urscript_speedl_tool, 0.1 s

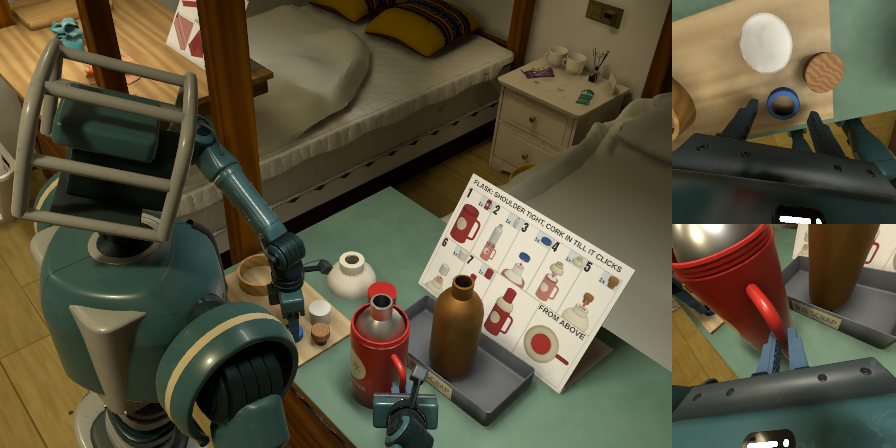R 120 1048 799, 4 50 86, 100 0 -4, 12. L -103 1104 1021, 1 100 -1, 21 -1 -98, 69. Base. Camera 1156, 0 63 78, 100 0 0

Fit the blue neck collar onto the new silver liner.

speedl(in_tool([0.000, 0.000, 0.000, 0.00, 0.00, 0.00]), a=5) # right
rq_move(255) # right
speedl(in_tool([-0.002, -0.001, 0.069, 0.00, -0.02, 0.00]), a=5) # left
rq_move(188) # left
set_base([0.000, 0.000, 0.00])
